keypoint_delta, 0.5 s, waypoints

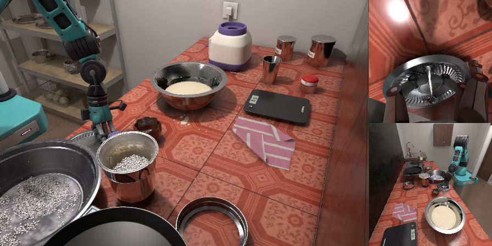R -277 563 661, -3 96 -29, 68 -20 -71, 3, tips 0 -11 108, 19 73 118, 0 7 110, -19 73 118. Camera 571, -1 60 80, 100 2 0

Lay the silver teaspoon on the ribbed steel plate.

R500500500497501503503499497t500499500i500502499m500501500r500501499
